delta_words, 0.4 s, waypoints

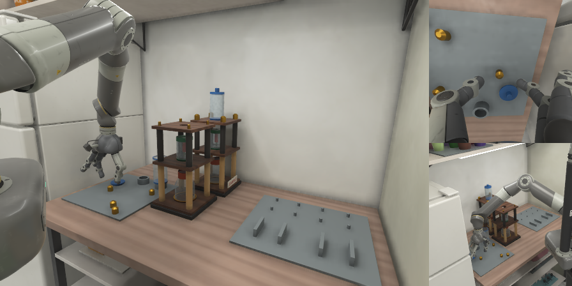R -422 342 916, -6 100 3, -88 -7 47, 69, tips 0 -47 176, 30 119 162, 0 45 178, -30 125 157. Base. Camera 417, 0 21 98, 100 -2 0

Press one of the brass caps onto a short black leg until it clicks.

R down 2 tipaway 0 close 9t500505500i500506494m500495500r500500500 B500500500
